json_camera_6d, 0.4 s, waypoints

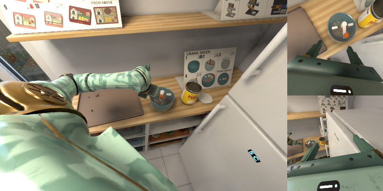R 447 40 11, 18 -52 84, 96 -9 -26, 110. L 34 -12 582, 25 21 94, 89 35 -31, 80. Base. Head 40 49. Camera 646, 0 -66 -75
{"right": {"position": [0.447, 0.040, 0.011], "rotation": [-0.209, -0.852, -0.480, 0.962, -0.091, -0.258], "gripper": 0.110}, "left": {"position": [0.034, -0.012, 0.582], "rotation": [0.392, -0.914, 0.101, 0.885, 0.345, -0.312], "gripper": 0.080}, "base": [0.000, 0.000, 0.000], "head": [0.699, 0.851]}

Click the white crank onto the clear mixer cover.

{"right": {"position": [0.447, 0.040, 0.011], "rotation": [-0.209, -0.852, -0.480, 0.962, -0.090, -0.258], "gripper": 0.110}, "left": {"position": [0.014, -0.021, 0.568], "rotation": [0.394, -0.913, 0.105, 0.885, 0.347, -0.310], "gripper": 0.080}, "base": [0.000, 0.000, 0.000], "head": [0.698, 0.851]}
